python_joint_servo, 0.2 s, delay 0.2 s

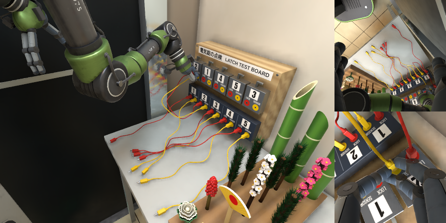R joints 30 8 95 -34 -95 -25, 503 -568 1025, 48 -54 -69, 87 19 46, 0, tips 0 -7 143, 12 13 147, -12 -3 144. L joints -60 -2 140 -25 -94 -144, 309 -91 1183, 8 -21 -97, 96 -26 14, 126, tips 0 75 145, 12 -74 147, -12 -74 147. Torso joints 797. Base. Camera -282 -404 1370, 83 -4 -56, -5 -100 0
right.servo_j([0.517, 0.142, 1.652, -0.595, -1.655, -0.440])
right.gripper.move(0.000)
right.move_thumb(0.000, -0.007, 0.143)
right.move_index(0.012, 0.013, 0.147)
right.move_middle(-0.012, -0.003, 0.144)
left.servo_j([-1.045, -0.033, 2.440, -0.431, -1.638, -2.514])
left.gripper.move(0.126)
left.move_thumb(0.000, 0.075, 0.145)
left.move_index(0.012, -0.074, 0.147)
left.move_middle(-0.012, -0.074, 0.147)
torso.move(0.797)
base.move(0.000, 0.000, 0.000)

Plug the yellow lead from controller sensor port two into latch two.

right.servo_j([0.538, 0.183, 1.594, -0.592, -1.630, -0.445])
right.move_thumb(0.000, 0.018, 0.127)
right.move_index(0.012, -0.014, 0.133)
right.move_middle(-0.012, -0.020, 0.133)
left.servo_j([-1.044, -0.028, 2.433, -0.431, -1.638, -2.515])
